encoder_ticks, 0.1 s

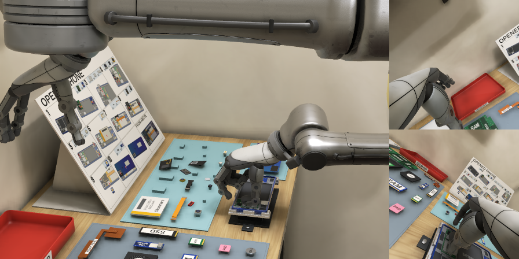R joints -26 17 -12 120 -5 -46 22, 403 -332 43, 19 -1 -98, 98 -8 19, 8, tips 17 33 122, 19 69 123, 6 47 80, -11 43 71. L joints 89 32 -83 85 -123 70 -101, 673 -26 310, 0 0 -100, -100 0 0, 104, tips 9 10 133, 25 -112 135, 6 -113 135, -11 -113 131. Torso joints 882. Base. Camera 195 876 736, 22 -89 -39, -97 -23 -2
1748,2238,1908,3418,1990,1528,2301,8,17,33,122,19,69,123,6,47,80,-11,43,71,3059,2410,1104,3011,652,2848,903,104,9,10,133,25,-112,135,6,-113,135,-11,-113,131,882,0,0,2048

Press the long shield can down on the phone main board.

1748,2216,1914,3401,1969,1536,2307,9,17,33,123,19,69,123,6,47,80,-11,43,71,3059,2409,1104,3009,652,2848,902,104,9,10,133,25,-112,135,6,-113,135,-11,-113,131,882,0,0,2048
